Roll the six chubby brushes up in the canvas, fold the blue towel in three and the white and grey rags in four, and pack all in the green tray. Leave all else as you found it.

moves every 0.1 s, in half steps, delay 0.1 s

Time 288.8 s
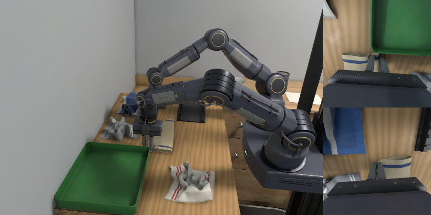C527 R495670559500600500599500486005e561572573 L489670503501600500401500514015e543580456

L502502501501500502497
hold
L502502499500500500497
hold
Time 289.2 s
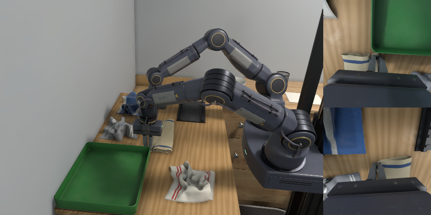C527 R495670559500600500599500486005e561572573 L489670503500600500401500514008e544579456

hold
hold
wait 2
R502502501500500500492 L502502501500500500497
hold
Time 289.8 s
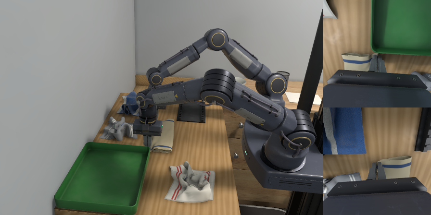C527 R495670559500600500599500486005e561572573 L489670503500600500401500514002e543579456

hold
hold
hold
hold
hold
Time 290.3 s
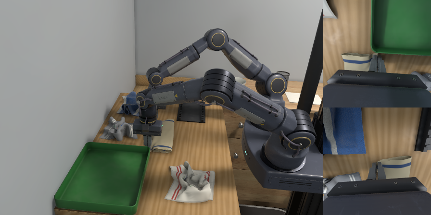C527 R495670559500600500599500486003e561572573 L489670503500600500401500514002e543579456

hold
hold
R502498501 L502498499
R504494501 L502494499e498504494
R508484500 L504484501e502498493
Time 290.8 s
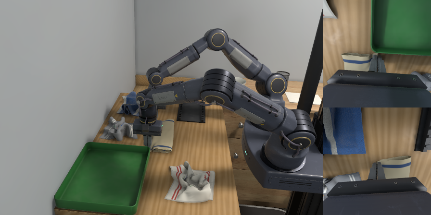C527 R495670559500600500599500486002e562572573 L489670503500600500401500514002e543579456

R512472499 L506474500e505492496
R518466497 L508464500e510484497
R520462497 L510460499e512482497
R522462498 L514460498e513482494
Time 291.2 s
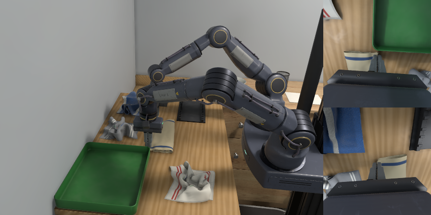C527 R497665558500600500599500486002e565567573 L490665503500600500401500514002e546576455

R522464498 L520462497
R524464498 L524464496
R526466497 L526466497
R528464497 L526466497
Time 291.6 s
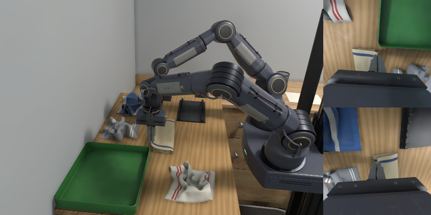C527 R502657558500600500599500486002e571562574 L494657502500600500401500514002e550571452

R528468497 L528468497
R532472495501500502500 L532472495499500502500
R534476495501500504500 L534476495500500506500
R536478496502500506500 L536480496502500508500
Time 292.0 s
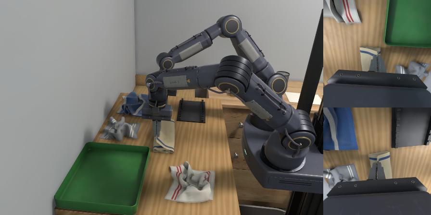C527 R508651557499600500599501486002e577556575 L499651501499600500401499514002e555565450

R536482496502500508500 L538482496502500506500
R538484496500500508500 L538482496500500506500
R538484496500500506500 L538484496500500506500
R538488496500500506500 L538490496502500508500
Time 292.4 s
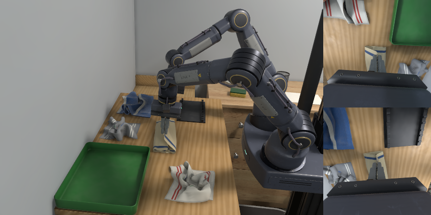C527 R514648556494600501599506486002e583552576 L506648500494600501401494514002e561560448

R540494495502500508500e539478498 L540494493502500508500
R540502495503500510500 L540500493502500508500
R540506493503500510500 L540506495501500510500
R540508495501500510500 L540508495501500510500
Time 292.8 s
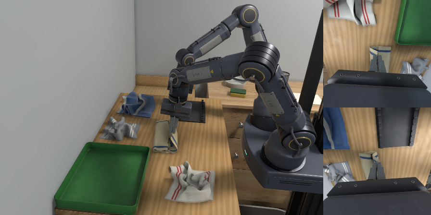C527 R523647555488599502598513486002e593546576 L515647499488599502402488514002e570554444

R540508495501500510500 L538508496501500510500
R540512495501500510500 L538510496503500510500
R538514494500500508500 L538514496501500510500
R534516497502500508500 L536518494500500508500
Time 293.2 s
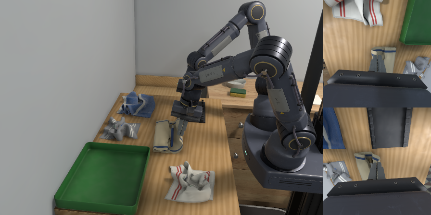C527 R531649554481598503597520486002e600543577 L523649498481598503403481514002e576551443

R534520497503500510500 L534520495500500508500
R532524495501500510500 L532522495503500510500
R532524495501500510500 L532524497503500510500
R530524496500500508500 L532526495501500510500
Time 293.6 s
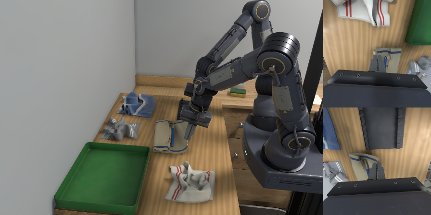C527 R537653553475597504596525486002e602542576 L529653497475597504404475514002e579549443

R530526496502500508500 L530526496500500508500
R529530498502500508500 L526528497500500508500
R526532497502500506500 L524530498502500506500
R520528499501500504500 L522528498501500504500
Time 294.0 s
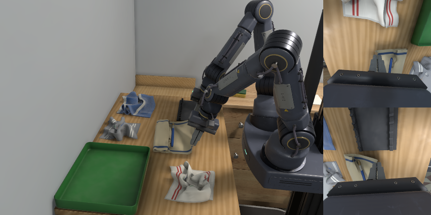C527 R543659552469595505594531486002e603542571 L534659496469595504406469513002e580548445

R516524500501500504500 L518526497501500504500
R512518499 L512518499
R510512499501500502500 L508510500
L504504499
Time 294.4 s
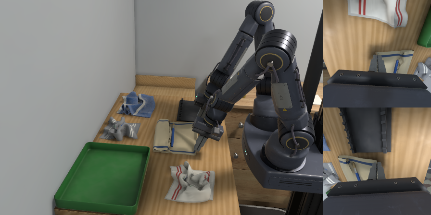C527 R546665551467594505593534486002e602542564 L538665496467594505407466513002e578549448

hold
L502498499499500502500
hold
hold
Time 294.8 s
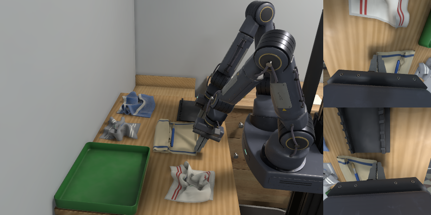C527 R546665551467594505593534487002e602542563 L538665495466594505407466513002e577549448

R502502499499500498500 L502502501499500496500
R504506499498500494500 L504506501500500492500
R508512500498500486500 L508512500498500486500
R510514499497500482500 L510514499497500482500
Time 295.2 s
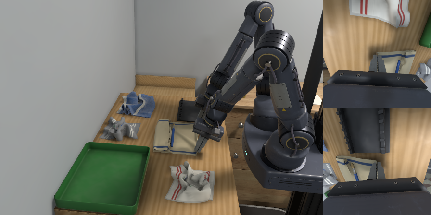C527 R547666551469595505594531486002e599543566 L539666495470595504406469513002e576550448

R508512500496500485500 L508512500498500484500
R506508498497500488500 L506508498499500490500
R504504499
hold
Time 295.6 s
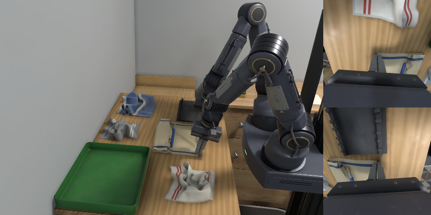C527 R548669551479598503597521486002e595545570 L540669495479598503403479514002e573552447

hold
R502498501
R502498501500500500526
hold
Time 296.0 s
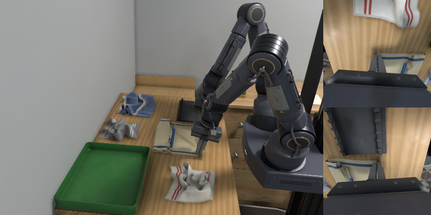C527 R548669551480598503597521486002e595545570 L540669495479598503403479514002e573551447

R502496499
R502494499
R502494499
R500494500
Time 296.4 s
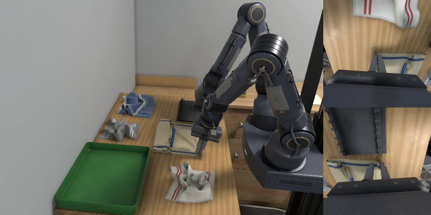C527 R548668551480598503597521486028e596544571 L540669495479598503403479514002e573551447

hold
hold
R502498501
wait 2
R500492500500500500493
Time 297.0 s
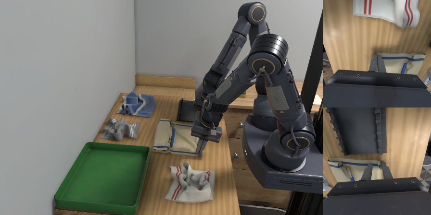C527 R548667551479598503597521486028e596544571 L540669495479598503403479514002e573551447

R498484501499500498500
R490472501501500496500
R477464500500498494500
R460466496499496490496
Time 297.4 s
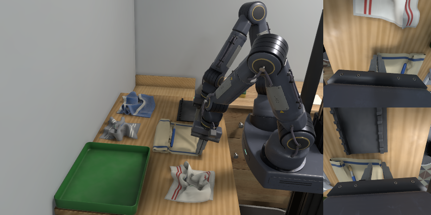C527 R547664551481598503597519486024e598544574 L540669495479598503403479514002e573551447

R447476494498496486500
R438484492498496486500
R436490493498496486500
R433496491499496488500
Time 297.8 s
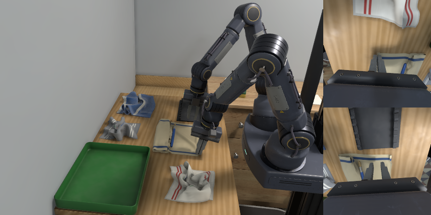C527 R535659550491600501599509489020e589548577 L540669495479598503403479514002e573551447

R435504491499496488500
R445512490498498492500
R456518491498498494500
R469514494
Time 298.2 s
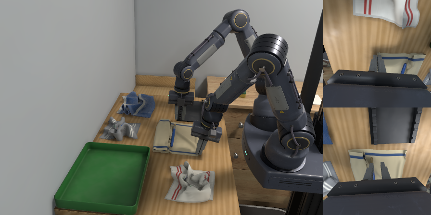C527 R522660548499600500600501491020e578555575 L540669495479598503403479514002e573551447

R480508495
R493504498
hold
hold
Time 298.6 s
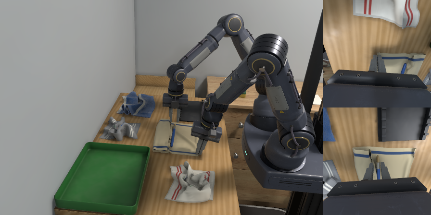C527 R518662548500600500600500491020e576557574 L540669495479598503403479514002e573551447

R500498500
hold
hold
R504500501
R505502503
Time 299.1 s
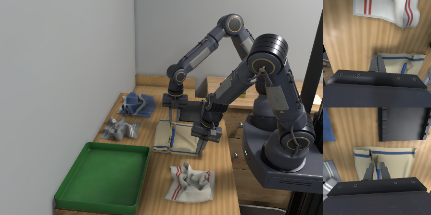C527 R518662548500600500600500491020e576557574 L540669495479598503403479514002e573551447

R504506507
R505510511
R508514512
R509516512
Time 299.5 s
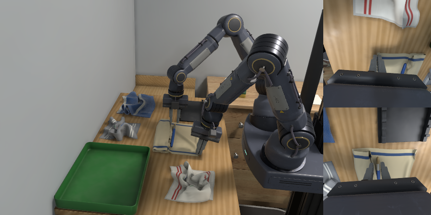C527 R518664549500600500600500491020e575557574 L540669495479598503403479514002e573551447

R506518509
R502520501
R502518493
R502512485
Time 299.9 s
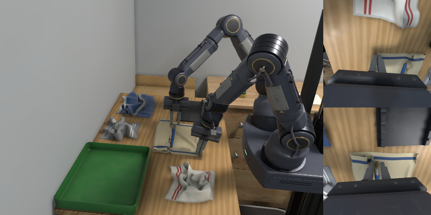C527 R519668550500600500600500491020e574559574 L540669495479598503403479514002e573551447

R501506481
R499504482
R501502487
R500500492
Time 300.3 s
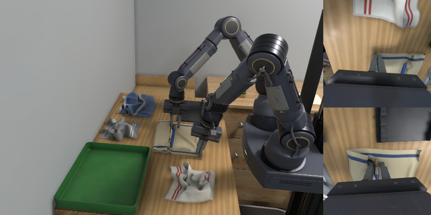C527 R519670547500600500600500491020e573560573 L540669495479598503403479514002e573551447

hold
hold
hold
R502500501500500500492
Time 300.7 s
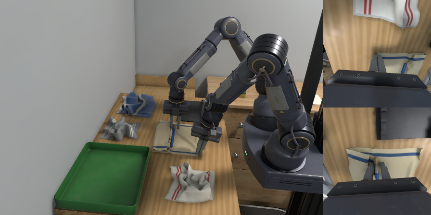C527 R519670546500600500600500491020e572560572 L540669495479598503403479514002e573551447

hold
hold
hold
R502500499500500500495
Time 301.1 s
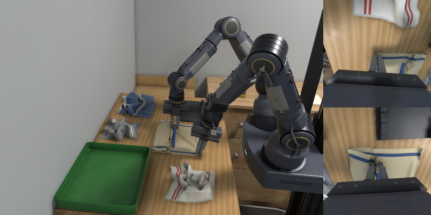C527 R519670546499600500600501491013e572560572 L540669495479598503403479514002e573551447

hold
R502500499500500500495
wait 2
R504498501
R504494501
R504490501
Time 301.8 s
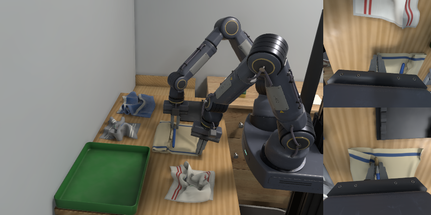C527 R519670546500600500600500491012e573560572 L540669495479598503403479514002e573551447

R504484499
R504480501
R505478503
R506478507
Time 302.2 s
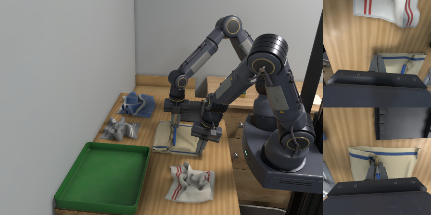C527 R520667546499600500600501491012e575558573 L540669495479598503403479514002e573551447

R504478507
R502480508
R500480508
R501480510
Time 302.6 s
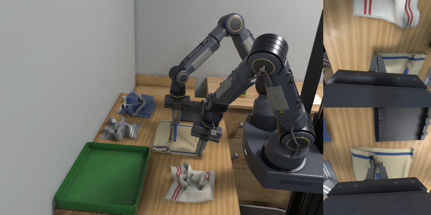C527 R520663548500600500600500491012e577556574 L540669495479598503403479514002e573551447

R500482508
R501488504
R502492501
R502496501
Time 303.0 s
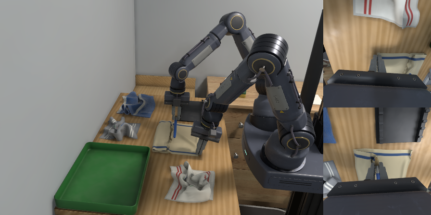C527 R520660549500600500600500491012e578555575 L540669495479598503403479514002e573551447

hold
hold
R500498506
R498496515
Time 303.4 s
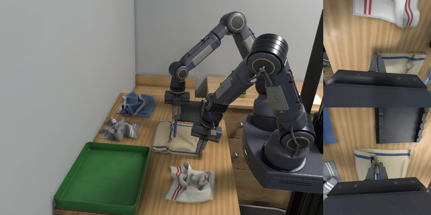C527 R520659549500600500600500491012e578555576 L540669495479598503403479514002e573551447

R493492529e502500506
R490490540
R487488551
R485486560
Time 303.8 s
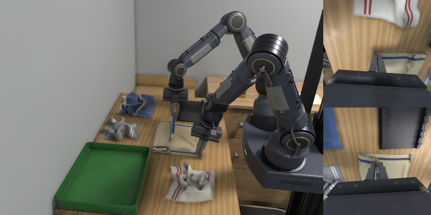C527 R518658557500600500600500491012e579555578 L540669495479598503403479514002e573551447

R486488564
R489490565
R491496565
R491500567
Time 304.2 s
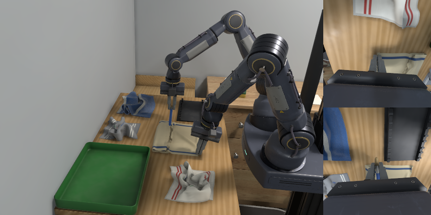C527 R515656571500600500600500491012e580556585 L540669495479598503403479514002e573551447

R493502566
R493502566
R494502568
R493502566
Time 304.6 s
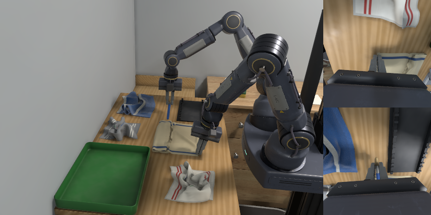C527 R513657585500600500600500491012e580558590 L540669495479598503403479514002e573551447

R494502568
R495504566
R496514561
R496524555 L502500499
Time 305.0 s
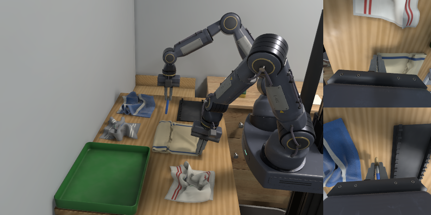C527 R512658597500600500600500491012e580559594 L540669495479598503403479514002e573551447

R498534544
R498534532
R501528520
R501516512
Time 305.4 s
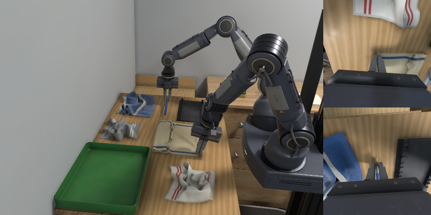C527 R511665606500600500600500491012e578564598 L540669495479598503403479514002e573551447

hold
hold
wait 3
R503500497
R507504496
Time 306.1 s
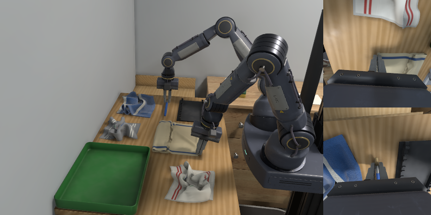C527 R511666607500600500600500491012e577565599 L540669495479598503403479514002e573551447

R509506494
R509506494
R511506493
R512506492
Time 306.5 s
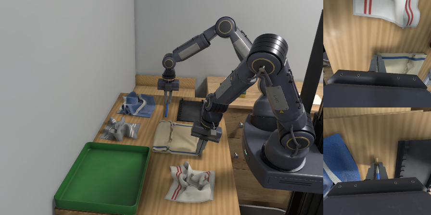C527 R512668606500600500600500491012e577564599 L540669495479598503403479514002e573551447

R510508491
R507506488
R505504486
R504502484
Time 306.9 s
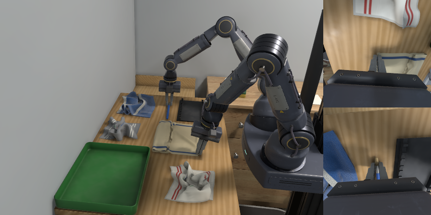C527 R514669604500600500600500491012e577564599 L540669495479598503403479514002e573551447

R502502485
R500500484
R500498484
R500498484
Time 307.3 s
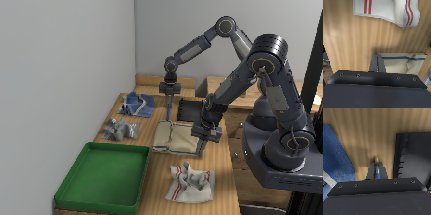C527 R514670600500600500600500491012e577564597 L540669495479598503403479514002e573551447

R500498485
R500498485
R502498483
R502498483
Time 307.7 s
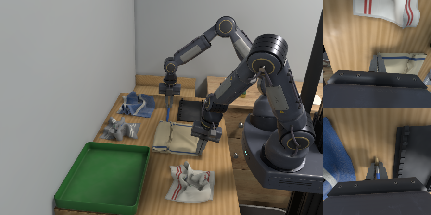C527 R514670597500600500600500491012e576563596 L540669495479598503403479514002e573551447

R500496485
R501492489
R500488492
R500486494
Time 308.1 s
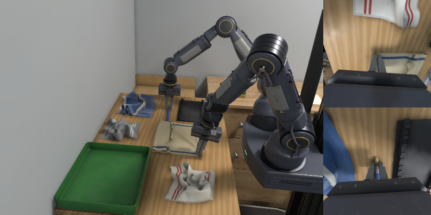C527 R513669595500600500600500491012e576563595 L540669495479598503403479514002e573551447

R501486496
R501490498
R501494498
hold
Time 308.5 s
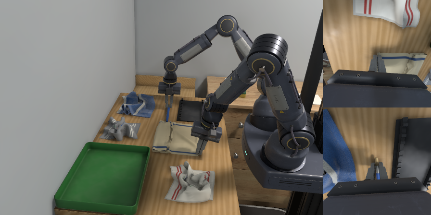C527 R513667594500600500600500491012e577562594 L540669495479598503403479514002e573551447

R502496499
hold
hold
R501500502
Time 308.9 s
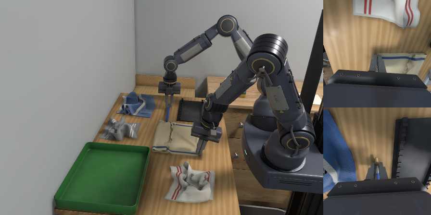C527 R513667594500600500600500491012e577562594 L540669495479598503403479514002e573551447

R502500506
R499498511
R498496515
R497498519
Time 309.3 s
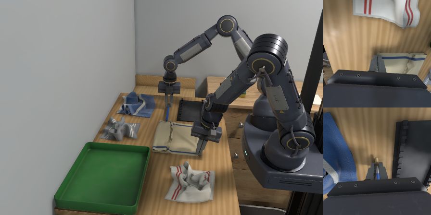C527 R513667596500600500600500491012e577562595 L540669495479598503403479514002e573551447

R496498524
R494498524
R492500525
R489502522
